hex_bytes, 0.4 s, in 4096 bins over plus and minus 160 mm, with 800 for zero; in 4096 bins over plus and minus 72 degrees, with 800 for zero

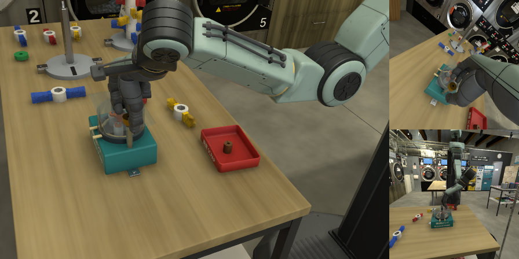R -97 431 617, -2 100 4, -43 -4 90, 45, tips 19 24 149, 31 88 150, 8 88 150, -13 50 75. Camera 567, 5 59 80, 100 -8 0

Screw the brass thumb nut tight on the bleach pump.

7D98066E38008027D6A2280381C7F78008008008008008008007EE813
